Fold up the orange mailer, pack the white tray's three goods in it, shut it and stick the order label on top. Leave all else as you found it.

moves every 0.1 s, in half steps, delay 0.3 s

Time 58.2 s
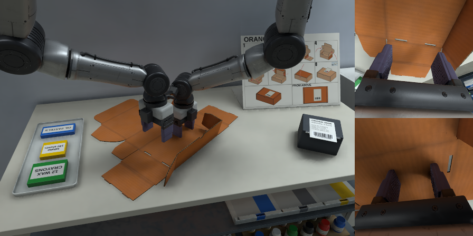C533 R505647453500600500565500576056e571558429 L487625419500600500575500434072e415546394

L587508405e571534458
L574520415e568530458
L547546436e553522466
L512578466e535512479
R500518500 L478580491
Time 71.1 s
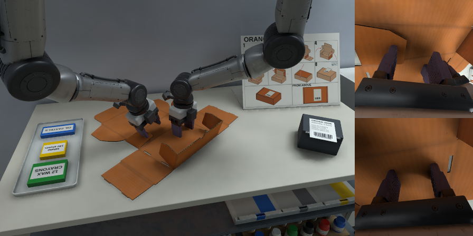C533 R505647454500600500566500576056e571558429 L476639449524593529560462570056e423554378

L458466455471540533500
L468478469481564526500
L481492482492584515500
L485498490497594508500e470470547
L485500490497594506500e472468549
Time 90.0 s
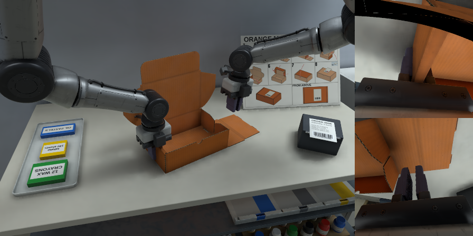C533 R549624456492600495585509551011e617541425 L482643416499600500585501552009e424555378

R573516549489500518500 L499506499503502492500
R572520548486498524500 L499506499507500488500
R561526539481498529500 L499506499509500483500
R542534527476500539500 L499506499508500485500
R521538513473502544500 L499506499506500489500
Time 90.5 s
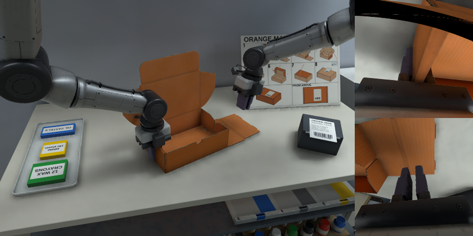C533 R561627464483598489584520551011e623535430 L482643416502600501586498552009e423554377

R504536502475500543500
R490528495479500539540
R474514484488500522540
R461500476497500508540
R467486476499500501540 L501506499497500506500
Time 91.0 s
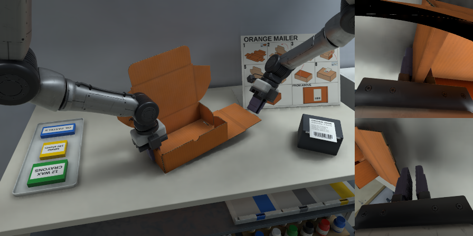C533 R571636470451581469570558542011e617538435 L482643416512599508585486551009e419554373

R471476481499500501540 L503506500493500512500
R464470476497500506540 L506506503491500514500
R454466469496500507536 L506506503493500512500
R446468466 L506506503494500508500
R442472464 L504506502496500504500
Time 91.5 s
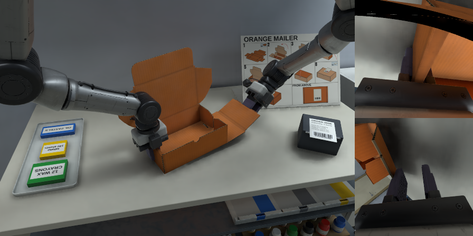C533 R563635466442574465563568538035e615541433 L482643416506600504585492552009e421554375

R443478466
R447484467 L504506502499500501500
R447486467
R449486469
R451490472
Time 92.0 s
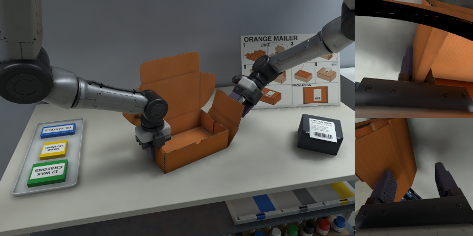C533 R549627457440571464561570537071e618539429 L482643416499600500586501552009e424555377

R454498472
R457508475501500499500
R461516476504500493496
R471524481512498481500
R483532488518498469487
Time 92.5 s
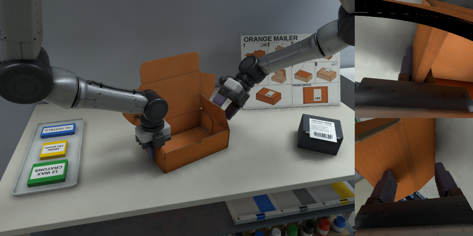C533 R535625449440571464561570537070e615542427 L482643416499600500586501552009e424555377

R492536494521500464500
R500536500524500461478
R506532503524500461500
R507530504524500461490
R508530503523500460490
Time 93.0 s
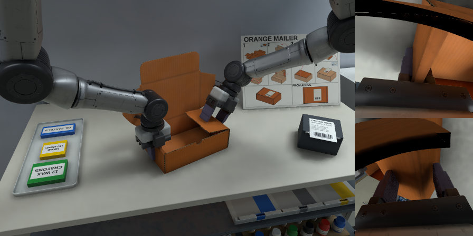C533 R528632444456585473573552544059e609546425 L482643416499600500586501552009e424555377

R507530502523500460484
R507524502520500465500
R506518500517500471490
R508514503514500476500
R511512503511498479490
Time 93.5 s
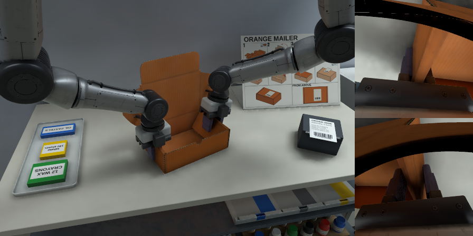C533 R530639446490599494585512551028e600552421 L482643416499600500586501552009e424555377

R511512503509498483490
R511512503506500486490
R513510505505500490500
R513508505502500493500
R514506506503500494490
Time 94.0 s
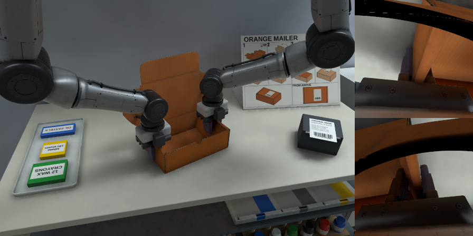C533 R530640446505600504585494552025e595554420 L482643416499600500586501552009e424555377

R515504505500500497490
R515502505499500499490
R513502505499500501491 L500506500
R508502503499500499491
hold
